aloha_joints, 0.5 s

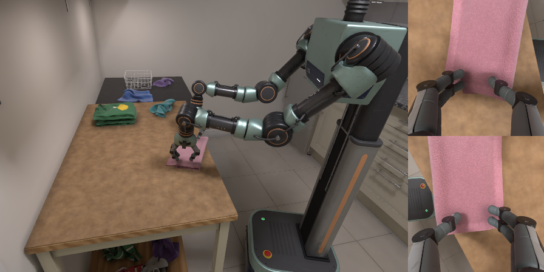R joints 33 -11 63 5 -90 8, 601 -82 37, 8 26 -96, 100 -4 7, 47, tips 0 -35 146, 12 29 146, -12 29 147. L joints 32 -8 65 8 -91 7, 602 114 37, 8 -26 -96, -100 -5 -7, 42, tips 0 30 145, 12 -29 146, -12 -28 146. Torso joints 741. Base. Camera 452 944 632, 7 -86 -50, -99 -12 5
[0.557, -0.132, 1.130, 0.146, -1.586, 0.115, 0.33, 0.000, 0.030, 0.145, 0.012, -0.029, 0.146, -0.012, -0.028, 0.146, 0.568, -0.196, 1.101, 0.086, -1.568, 0.134, 0.37, 0.000, -0.035, 0.146, 0.012, 0.029, 0.146, -0.012, 0.029, 0.147, 0.741, 0.000, 0.000, 0.000]

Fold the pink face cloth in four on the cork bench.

[0.690, -0.118, 0.938, 0.142, -1.492, 0.219, 0.19, 0.000, 0.017, 0.142, 0.012, -0.018, 0.145, -0.012, -0.018, 0.144, 0.680, -0.173, 0.942, 0.097, -1.481, 0.240, 0.25, 0.000, -0.026, 0.146, 0.012, 0.023, 0.146, -0.012, 0.022, 0.147, 0.741, 0.000, 0.000, 0.000]
